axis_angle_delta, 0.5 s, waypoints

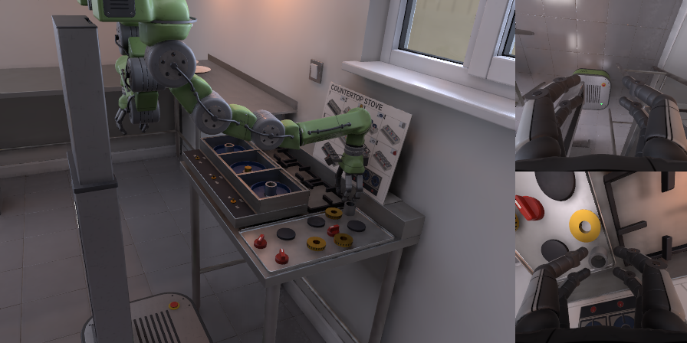R 644 -261 76, 0 -1 -100, 30 95 -1, 36, tips 18 -26 146, 18 26 147, -18 26 147, -18 -26 146. L 90 456 119, 0 0 -100, 100 6 0, 60, tips 18 38 147, 18 -38 146, -18 -38 146, -18 38 146. Base. Camera -189 -1216 728, 42 80 -43, 90 -44 5

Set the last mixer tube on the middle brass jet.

right position: 0.0 -0.3 -0.1; rotation: 0.99 0.13 -0.07 0.2; gripper: 3.6; thumb: 0.0 0.1 0.0; index: 0.0 0.0 0.0; middle: 0.0 0.0 0.0; ring: 0.0 0.0 0.0
left position: 0.1 -0.3 0.1; rotation: 0.99 0.14 0.07 0.1; gripper: 6.0; thumb: 0.0 0.0 0.0; index: 0.0 -0.1 0.1; middle: 0.0 -0.1 0.1; ring: 0.0 0.1 0.1
base: 0.0 -0.1 0.0
